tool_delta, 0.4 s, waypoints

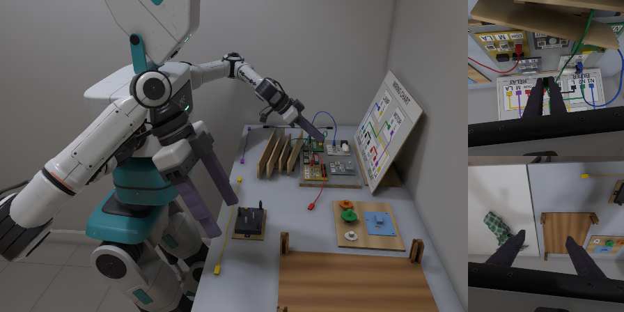R -42 423 567, 41 90 -13, 31 0 95, 89. L 275 582 1203, 72 69 -3, 4 0 100, 12. Base. Camera 699, -2 47 88, 100 5 0

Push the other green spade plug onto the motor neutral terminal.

R500500500 L515651434479507479488 B500500500
